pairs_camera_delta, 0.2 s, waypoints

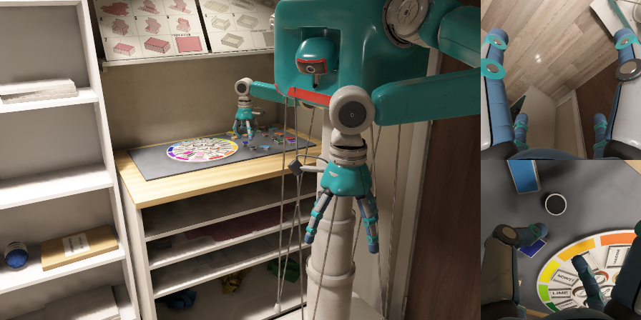R 25 -109 1639, 3 93 35, -98 10 -16, 43, tips 0 -28 124, 96 0 108, 0 28 123, -93 0 111. L 184 119 665, 4 94 35, -44 -30 85, 126, tips 0 73 123, 73 0 123, 0 -73 123, -73 0 123. Base. Camera 550, -4 -94 -35

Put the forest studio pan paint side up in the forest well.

R: position x=+111 y=-16 z=+50 rotation rx=-0.1 ry=-6.0 rz=-2.5 thumb thumb_x=+0 thumb_y=+0 thumb_z=+0 index index_x=+0 index_y=+0 index_z=+0 middle middle_x=+0 middle_y=+0 middle_z=+0 ring ring_x=-4 ring_y=+0 ring_z=-3 | L: position x=+0 y=+0 z=+0 | base forward=-1 left=+0 turn_left=+0.0
